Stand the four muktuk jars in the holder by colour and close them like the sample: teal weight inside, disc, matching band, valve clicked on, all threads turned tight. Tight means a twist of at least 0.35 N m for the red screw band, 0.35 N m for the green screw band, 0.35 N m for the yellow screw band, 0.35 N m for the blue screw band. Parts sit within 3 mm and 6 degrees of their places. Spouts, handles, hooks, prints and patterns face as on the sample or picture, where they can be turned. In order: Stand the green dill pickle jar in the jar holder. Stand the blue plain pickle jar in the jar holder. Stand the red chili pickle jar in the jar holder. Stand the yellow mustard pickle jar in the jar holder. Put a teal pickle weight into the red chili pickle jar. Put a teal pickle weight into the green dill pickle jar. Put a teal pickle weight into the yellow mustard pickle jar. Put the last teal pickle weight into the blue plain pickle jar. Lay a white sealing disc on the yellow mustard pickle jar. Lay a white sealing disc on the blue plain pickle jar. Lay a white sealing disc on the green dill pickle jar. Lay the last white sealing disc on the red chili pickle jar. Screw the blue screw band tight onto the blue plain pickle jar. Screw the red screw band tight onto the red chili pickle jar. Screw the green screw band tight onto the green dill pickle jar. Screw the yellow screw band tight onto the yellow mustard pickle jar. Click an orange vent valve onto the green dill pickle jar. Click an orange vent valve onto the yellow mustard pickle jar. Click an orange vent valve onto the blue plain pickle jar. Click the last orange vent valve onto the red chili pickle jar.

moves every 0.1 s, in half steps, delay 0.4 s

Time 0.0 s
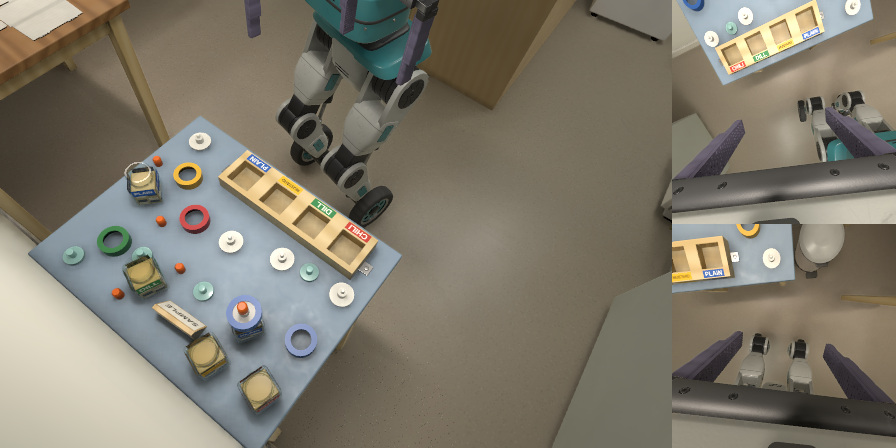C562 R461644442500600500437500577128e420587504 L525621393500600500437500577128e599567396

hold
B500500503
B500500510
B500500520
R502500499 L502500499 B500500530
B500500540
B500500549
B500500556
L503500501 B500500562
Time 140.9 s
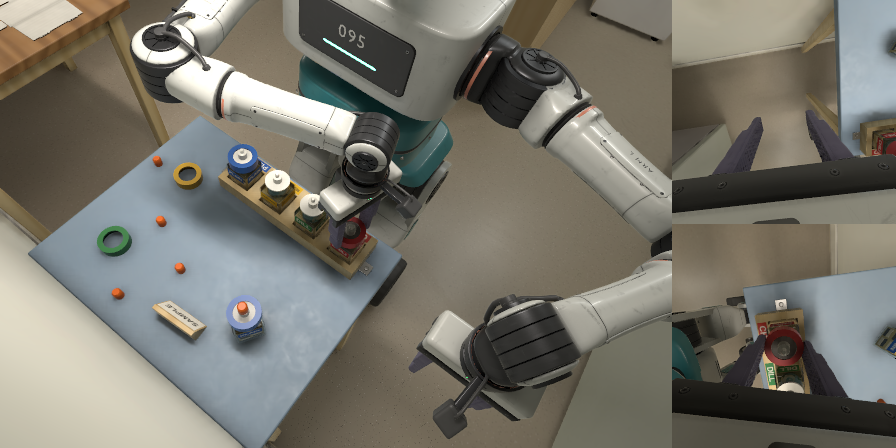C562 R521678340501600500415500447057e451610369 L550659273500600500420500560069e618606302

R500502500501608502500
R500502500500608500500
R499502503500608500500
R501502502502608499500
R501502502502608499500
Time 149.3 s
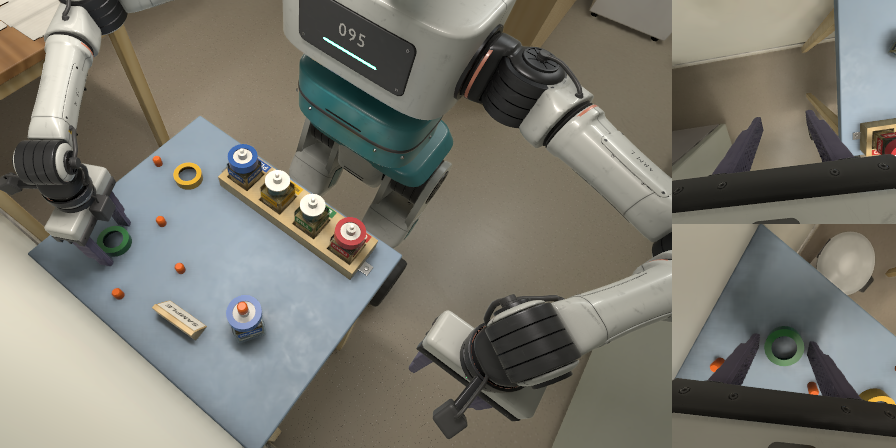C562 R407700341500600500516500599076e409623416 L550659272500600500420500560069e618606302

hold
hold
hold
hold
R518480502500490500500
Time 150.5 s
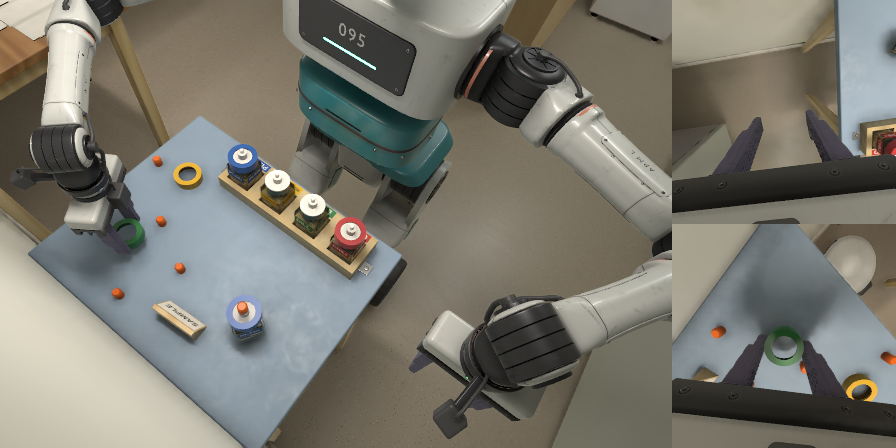C562 R418693343499600500501500600057e408620417 L550659273500600500420500560069e618606302

R597460513502470499500
R597458513502470499500
R594458512502470499500
R594460512500470500500e521478455
R596460511501470497500e526472449
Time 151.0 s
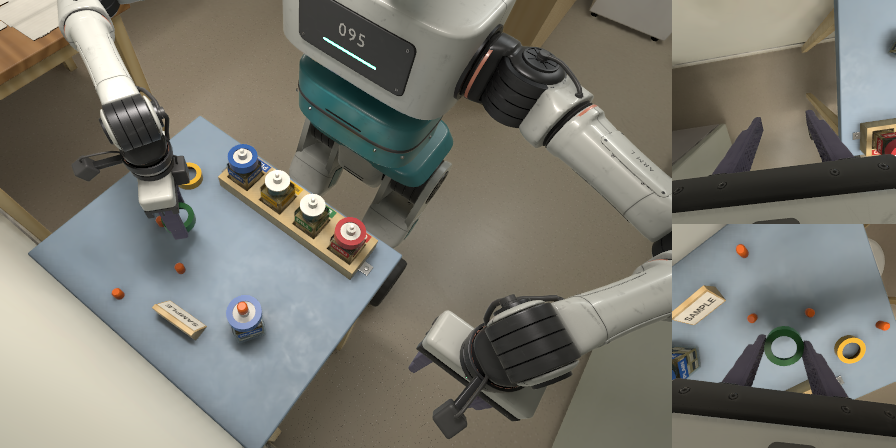C562 R444681346499600500472500596057e409616413 L550660272500600500420500560069e618606302

R596458511502470499500e535474444
R594458512500470500500
R596460511499468498500
R597466513501468497500
R594478512502470499500
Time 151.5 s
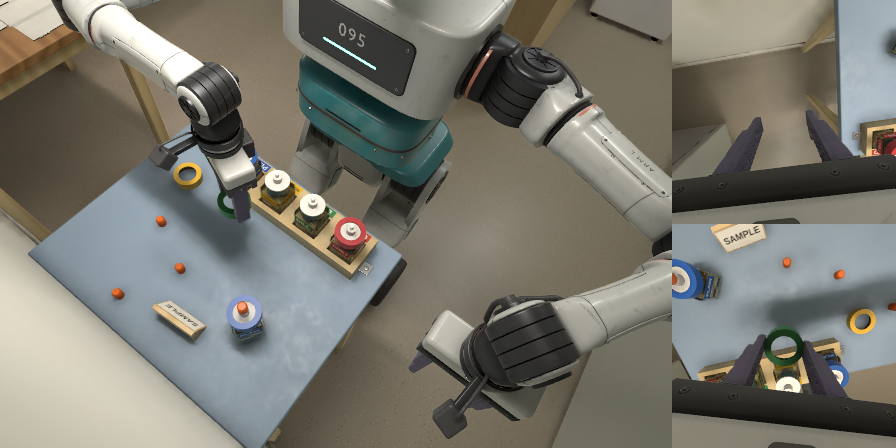C562 R471669349500600500446500584057e414610401 L550660273500600500420500560069e618606302

R580516509500470500500
R560552508499470498500
R532562505501470497500
R510552501501472497500
R502530499500484500500
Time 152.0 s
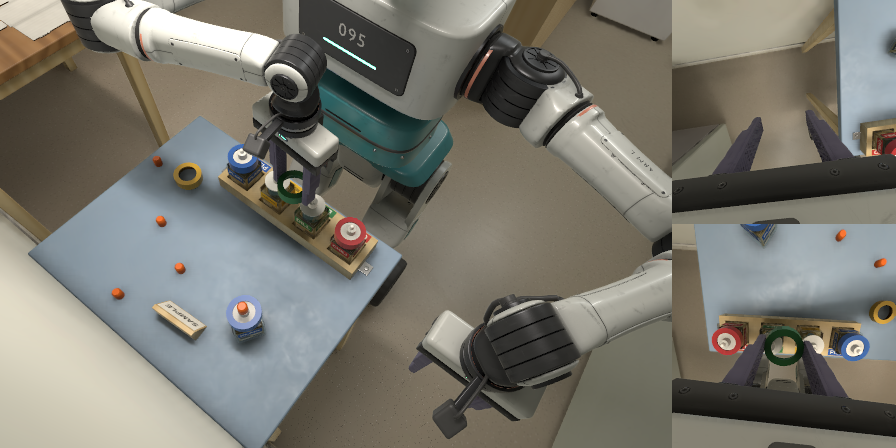C562 R497661353499600500423499564057e428604384 L550659272500600500420500560069e618606302

hold
hold
hold
R500504500
R500508500
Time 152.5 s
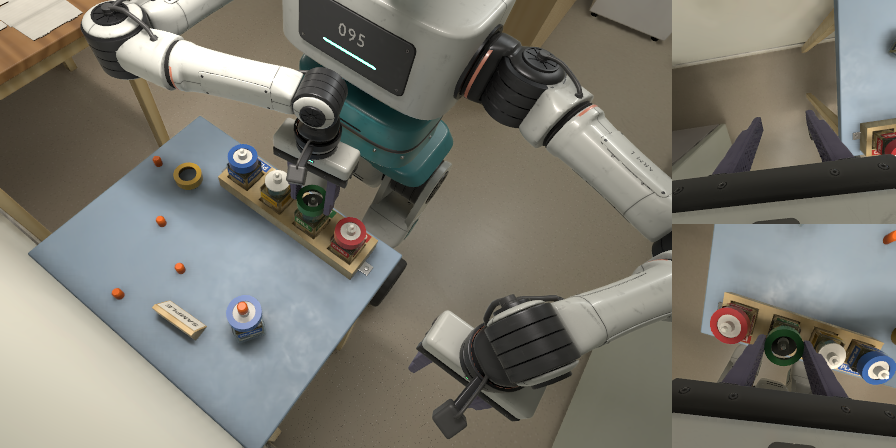C562 R503674353500600500411500546057e433611380 L550659272500600500420500560069e618606302

R501512502
R500512500
R500512500
R500512500
R500510500
R500506500
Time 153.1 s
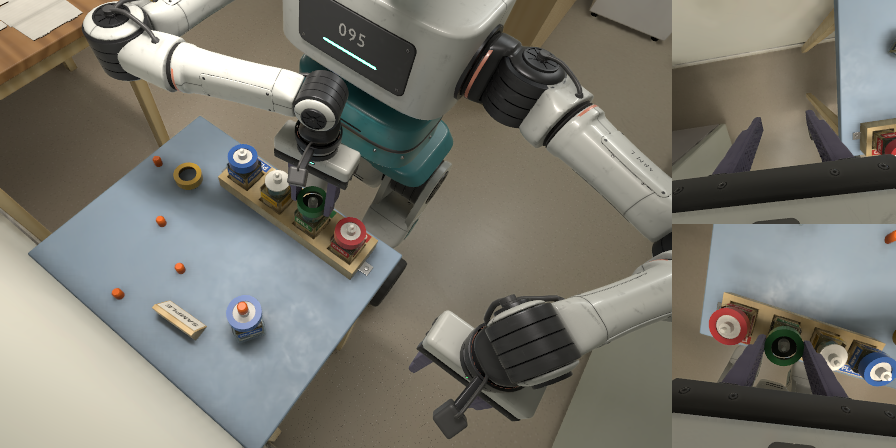C562 R503675353500600500411500546057e433612380 L550660272500600500420500560069e618606302

hold
hold
R498502501500542500500
R498502501500586500500
R498502501500602500500
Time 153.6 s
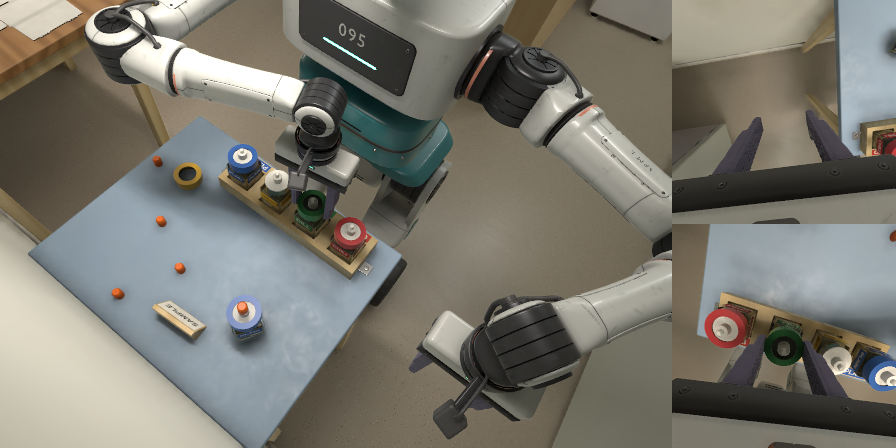C562 R503678353500600500411500546057e433613380 L550660272500600500420500560069e618606302

R498502501500602500500
R498502501500602500500
R498502501500602500500
R498502501500602500500
R498502501500602500500
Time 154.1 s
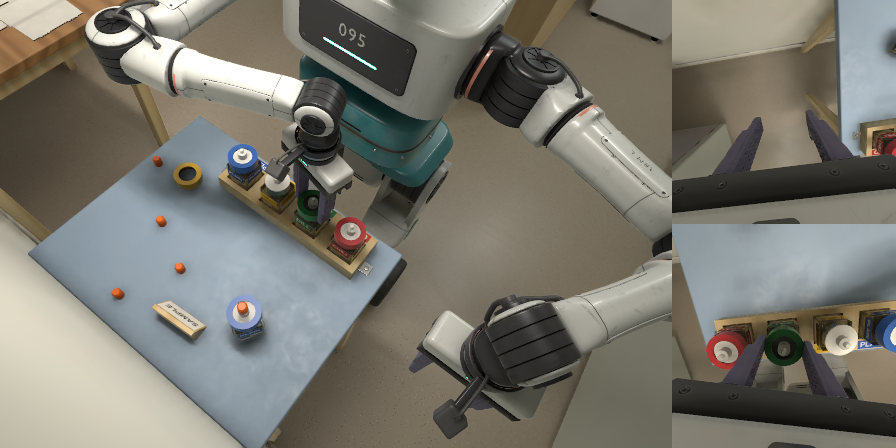C562 R503678353500600500445500584057e433614380 L550660272500600500420500560069e618606302

R498502501500602500500
R498502501501602502500
R498502501501602502500
R499502503500602500500
R499502503500604500500
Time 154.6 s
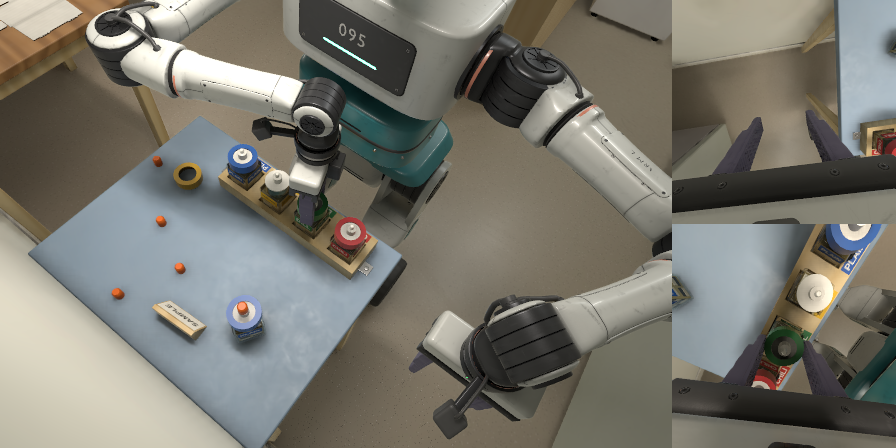C562 R503678353500600500538500592057e433615380 L550660272500600500420500560069e618606302

R499502503501602502500
R501502502501602502500
R499500503500602500500
R499500503500602500500
R498500501502602499500
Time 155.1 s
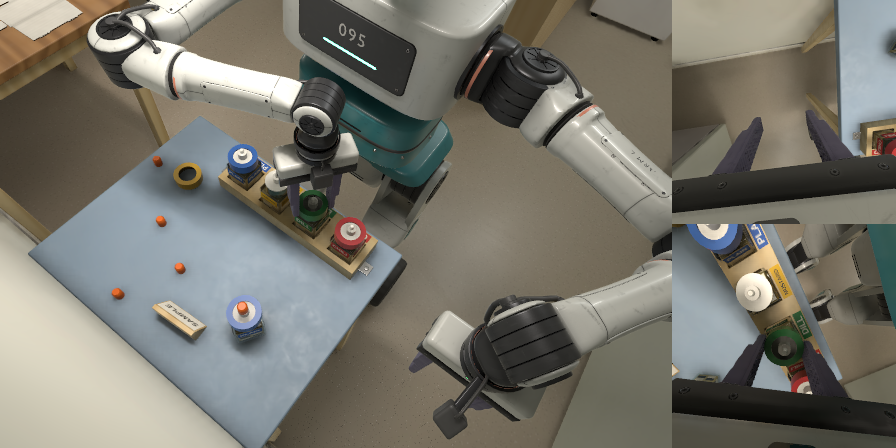C562 R503678353501600500598500520057e433616380 L550660272500600500420500560069e618606302

R500500500502602499500
R501500502503602501500
R501500502501602502500
R501500502500596500500
R500500500500560500500
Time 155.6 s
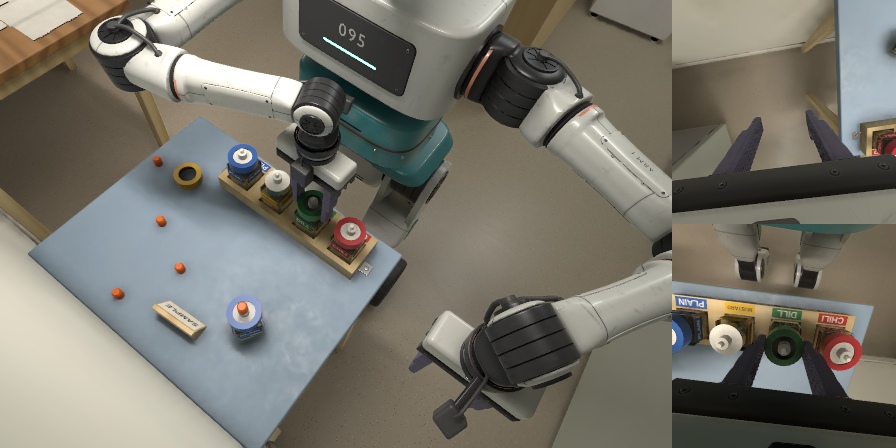C562 R503678353500600499572499431057e433618380 L550660272500600500420500560069e618606302

hold
hold
hold
R501500502500500500510
hold
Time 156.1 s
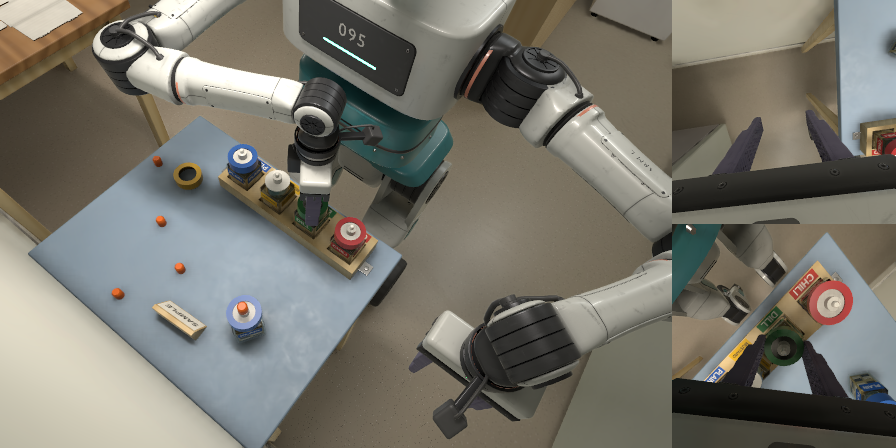C562 R503678353500600499497499400057e433619380 L550659272500600500420500560069e618606302

hold
hold
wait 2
R499500498502476499500
R499500498502432499500
R498500501500402500500
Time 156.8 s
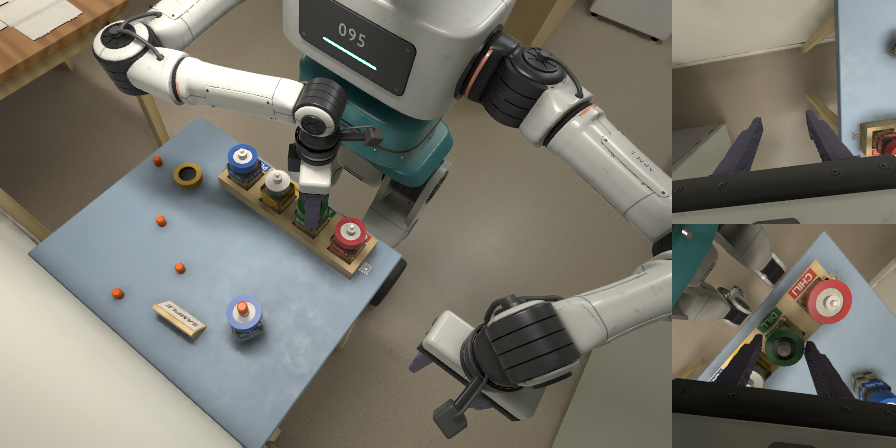C562 R503678354500600499496499400067e434619380 L550659273500600500420500560069e618606302

R500500500498394501500
R500500500500392500500
R500500500500392500500
R500500500500392500500
R500500500500392500500
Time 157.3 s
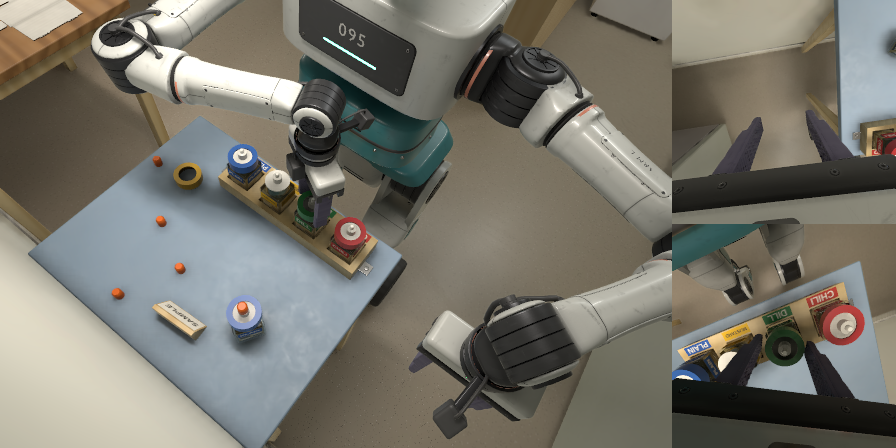C562 R503678354500600500548500412067e433618380 L550660272500600500420500560069e618606302

R500500500500392500500
R500500500500392500500
R500500500502392499500
R500500500502392499500
R500500500499392498500
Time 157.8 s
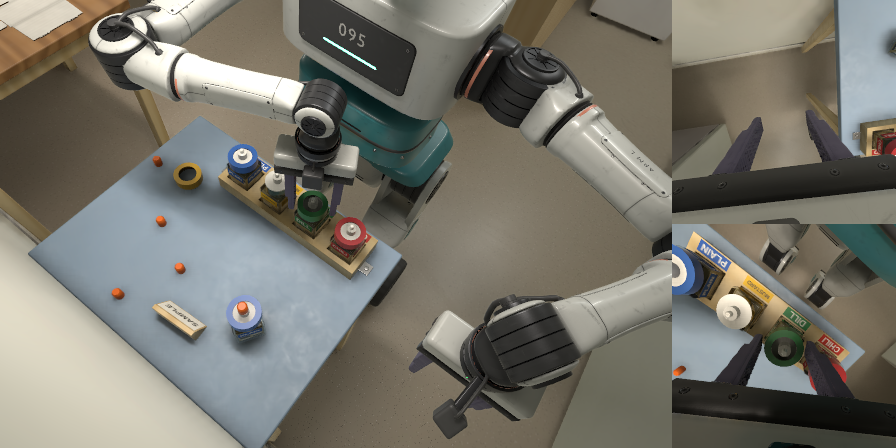C562 R503678353500600500600500496067e433616380 L550660272500600500420500560069e618606302

R500498500499390498500
R499500498500390500500
R499500498500392500500
R500500500500392500500
R501500502500392500500
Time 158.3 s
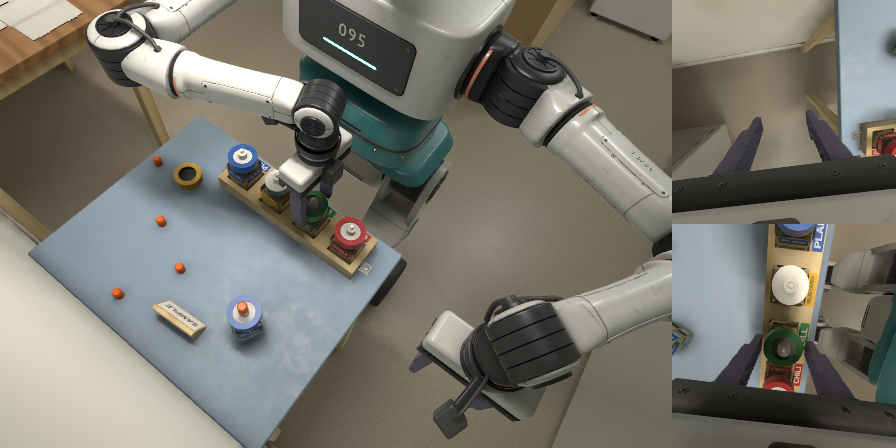C562 R503678354500600500555500584067e433615380 L550660272500600500420500560069e618606302

R501500502500392500500
R500500500500392500500
R500500500500392500500
R500500500500392500500
R500500500500392500500
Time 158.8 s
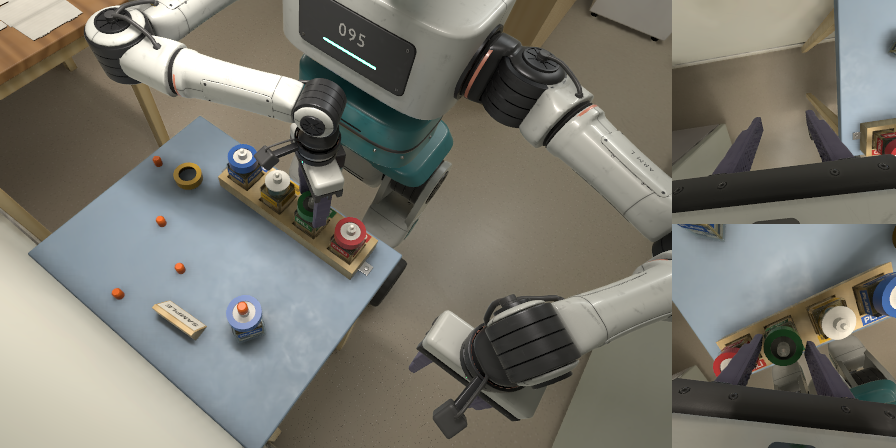C562 R503678354500600500456500590067e433613380 L550659273500600500420500560069e618606302

R500500500500392500500
R500500500500392500500
R500500500500392500500
R500500500500392500500
R500500500500392500500
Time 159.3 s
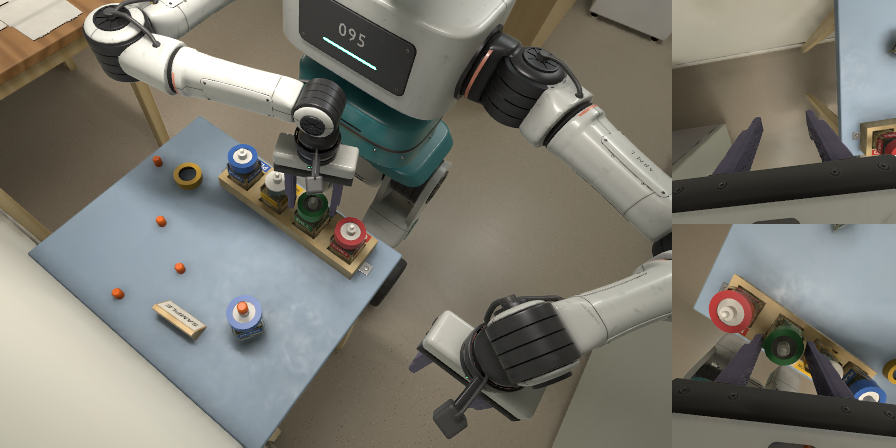C562 R503678354500600500400500508067e433612380 L550659272500600500420500560069e618606302

R500500500500416500500
R500500500500460500500
hold
hold
R500500500500500500479
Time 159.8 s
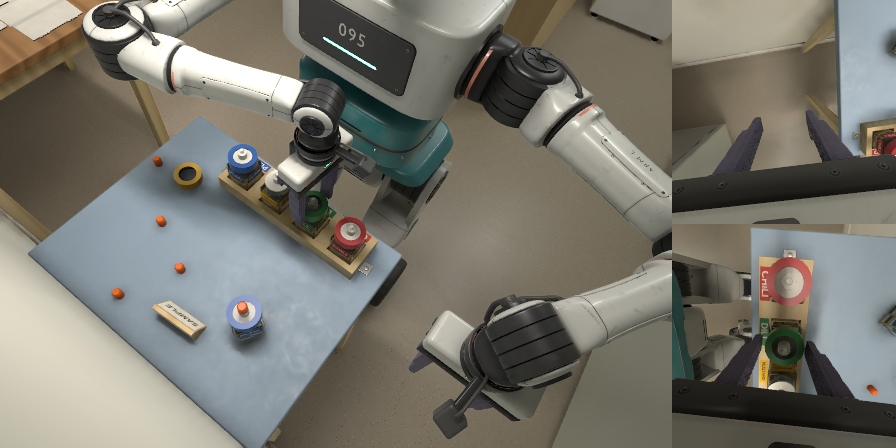C562 R503678354500600500440500420067e433612380 L550660272500600500420500560069e618606302

hold
hold
hold
hold
hold
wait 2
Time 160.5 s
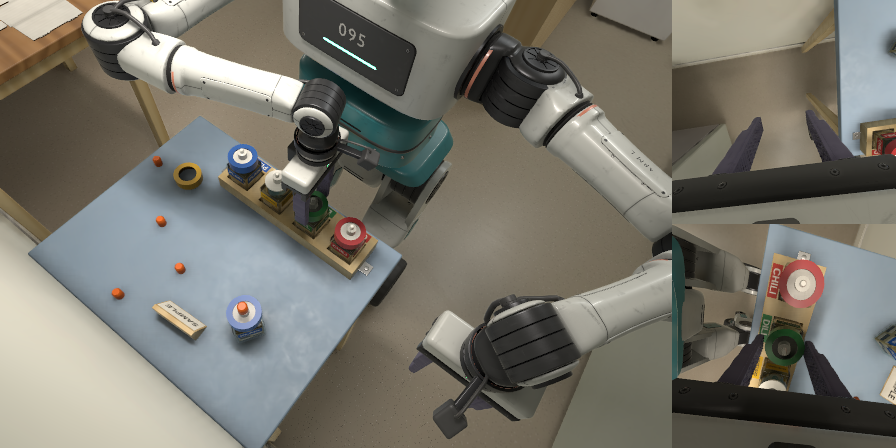C562 R503678353500600500448500414057e433612380 L550660272500600500420500560069e618606302

R500500500500542500500
R500500500500586500500
R500500500500600500500
R500500500500600500500
R500500500500600500500
R500500500500602500500
R500500500501602502500
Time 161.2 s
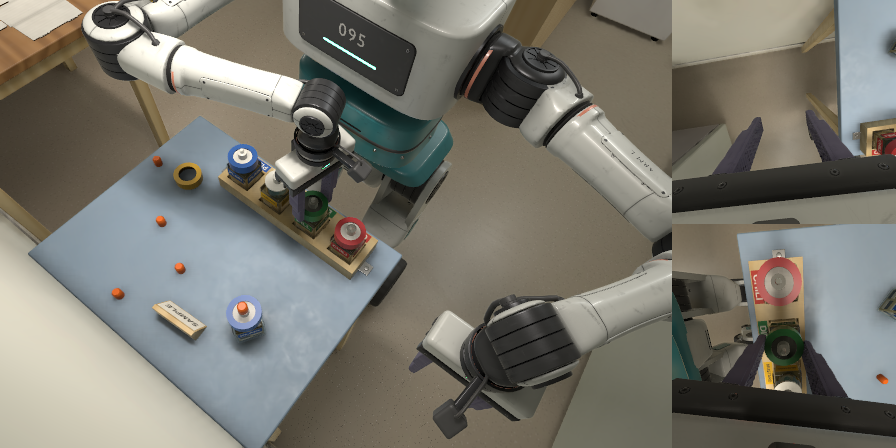C562 R503678353500600500418500442057e433612380 L550660272500600500420500560069e618606302

R498500501501600502500
R498500501500600500500
R498500501500602500500
R498500501501602502500
R498500501501600502500
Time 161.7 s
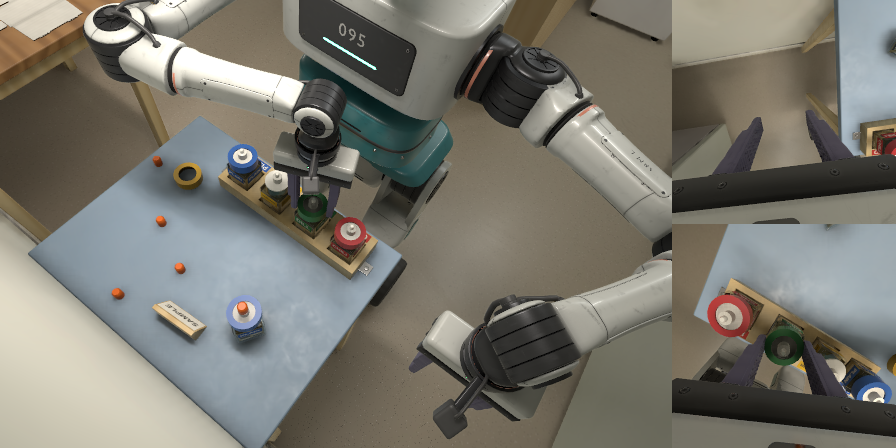C562 R503678353500600500406500534057e433612380 L550660272500600500420500560069e618606302

R498500501501600502500
R498500501503602501500
R498500501502602499500e503512501
R498500501500600500500
R499500503501600502500
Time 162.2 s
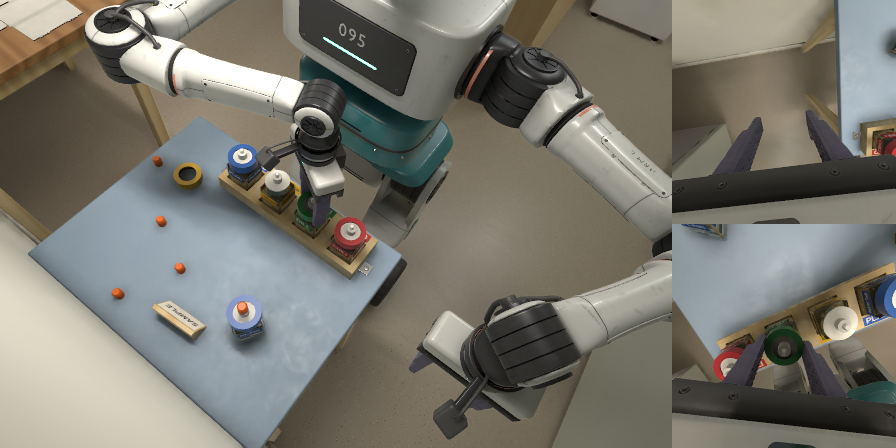C562 R503679353500600499473501596057e433613380 L550660272500600500420500560069e618606302

R499500503503602501500
R499500503502602499500
R499500503502600499500
R499500503503600501500
R499500503503600501500
